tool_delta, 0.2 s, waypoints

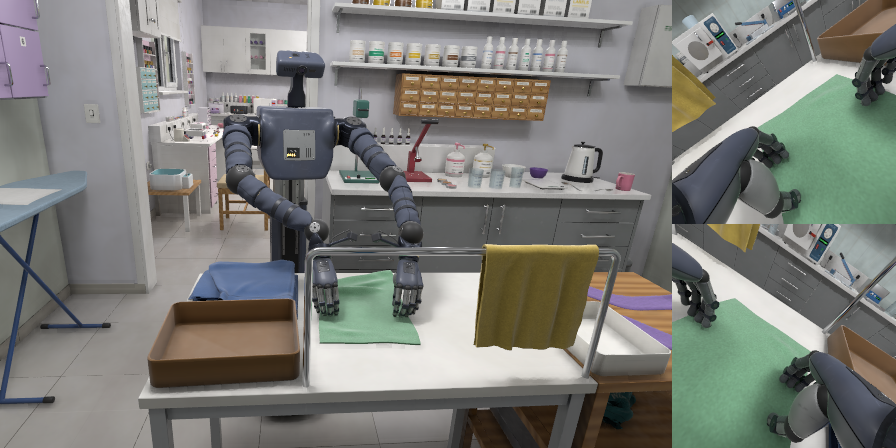R 15 593 1073, 14 99 -2, 12 -3 -99, 45, tips 15 17 124, 21 76 125, 4 77 125, -13 77 122, -28 79 109. L 197 593 1079, -14 99 -3, 2 4 100, 45, tips 15 -16 125, 21 -77 126, 4 -77 125, -12 -77 121, -27 -79 109. Base. Camera 614, 1 31 95, 100 -4 0

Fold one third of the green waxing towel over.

R501500503t500500500i500500500m500500500r500499500l500500500 L500500503500500500501t500500500i499499500m500499500r500500500l500500500 B500500500
